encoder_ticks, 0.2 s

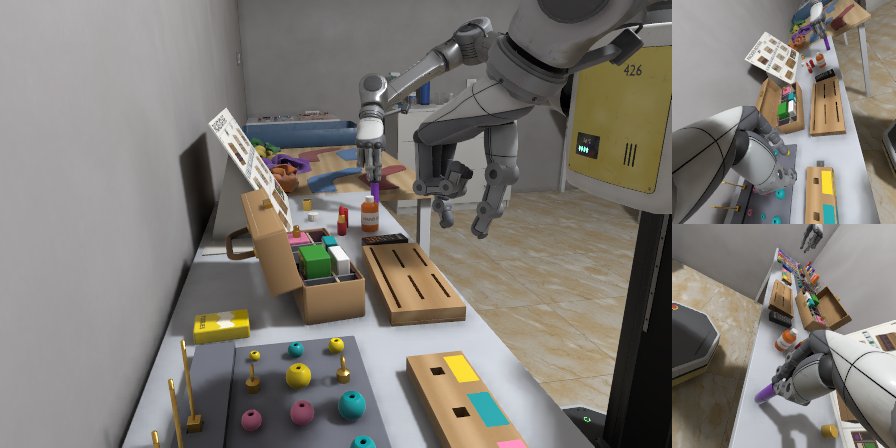R joints 8 108 -35 106 -35 49 92, 432 -438 91, 0 0 -100, 35 94 0, 0, tips 18 45 134, 26 55 135, 6 53 135, -11 44 69. L joints 114 97 -109 132 115 -41 -14, 504 287 204, 0 0 -100, -50 87 0, 13, tips 15 -30 134, 16 -71 136, 7 -47 79, -11 -43 71. Torso joints 627. Base. Camera 698 730 354, -13 -94 -31, -99 15 -3
2136,3271,1652,3256,1652,2605,3100,0,18,45,134,26,55,135,6,53,135,-11,44,69,3344,3152,808,3552,3358,1583,1888,13,15,-30,134,16,-71,136,7,-47,79,-11,-43,71,627,0,0,2048

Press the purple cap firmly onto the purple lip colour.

2136,3259,1649,3252,1640,2602,3101,0,18,51,132,25,51,134,6,51,133,-11,44,66,3343,3150,808,3551,3358,1583,1888,13,15,-30,134,16,-72,135,7,-47,80,-11,-43,71,627,0,0,2048
